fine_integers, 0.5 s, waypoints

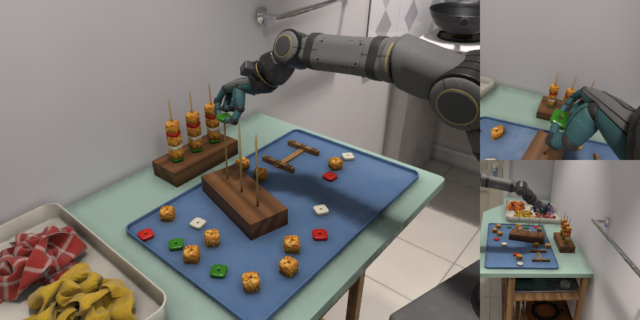R 593 261 184, 0 51 -86, 100 0 0, 13, tips 14 21 90, 14 56 91, 5 38 53. Base. Camera -141 634 578, 75 -42 -51, -51 -86 -5
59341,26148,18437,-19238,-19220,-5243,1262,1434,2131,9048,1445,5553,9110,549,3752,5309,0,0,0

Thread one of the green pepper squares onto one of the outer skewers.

59377,26301,18611,-17750,-17724,-7169,0,1331,2433,8854,1544,4871,8940,550,3754,5299,6,-18,0
